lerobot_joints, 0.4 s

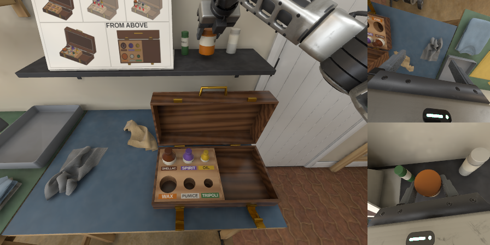R joints 95 15 -70 57 -121 71 32, 700 -86 420, 70 13 -71, 18 -98 0, 57. L joints 168 87 -136 119 109 -115 37, 292 385 382, 0 0 -100, -3 100 0, 110. Torso joints 484. Base. Head 0 45. Camera 122 0 559, 71 0 -71, 0 -100 0
{"right_j1.pos": 95.1, "right_j2.pos": 14.8, "right_j3.pos": -70.2, "right_j4.pos": 57.5, "right_j5.pos": -120.7, "right_j6.pos": 71.4, "right_j7.pos": 31.7, "right_grip.pos": 52, "left_j1.pos": 167.7, "left_j2.pos": 87.4, "left_j3.pos": -136.4, "left_j4.pos": 119.5, "left_j5.pos": 109.3, "left_j6.pos": -115.3, "left_j7.pos": 36.7, "left_grip.pos": 100, "t1.pos": 483.8, "forward.pos": 0.0, "left.pos": 0.0, "turn_left.pos": 0.0, "pan.pos": 0.0, "tilt.pos": 45.1}

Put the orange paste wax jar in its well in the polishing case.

{"right_j1.pos": 93.0, "right_j2.pos": 27.8, "right_j3.pos": -68.3, "right_j4.pos": 85.0, "right_j5.pos": -118.3, "right_j6.pos": 78.6, "right_j7.pos": 39.5, "right_grip.pos": 48, "left_j1.pos": 167.7, "left_j2.pos": 87.4, "left_j3.pos": -136.4, "left_j4.pos": 119.5, "left_j5.pos": 109.2, "left_j6.pos": -115.3, "left_j7.pos": 36.7, "left_grip.pos": 100, "t1.pos": 483.8, "forward.pos": -0.1, "left.pos": 0.0, "turn_left.pos": 0.0, "pan.pos": 0.1, "tilt.pos": 45.0}
